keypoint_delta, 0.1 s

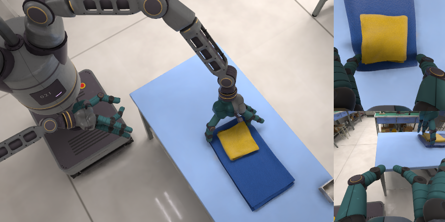R -320 1501 641, 82 37 43, 46 -1 -89, 25, tips 0 -28 232, 37 164 207, 0 25 234, -37 160 211. L 243 1568 526, 11 91 -39, -92 -5 -38, 192, tips 0 112 232, 37 -164 207, 0 -109 234, -37 -164 207. Camera 2396, -4 93 37, 100 5 0

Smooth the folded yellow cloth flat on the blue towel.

R500500500498500504502500496t500500500i500499500m500500500r500505495 L506500502504501501496501498t500500500i500500500m500500500r500500500
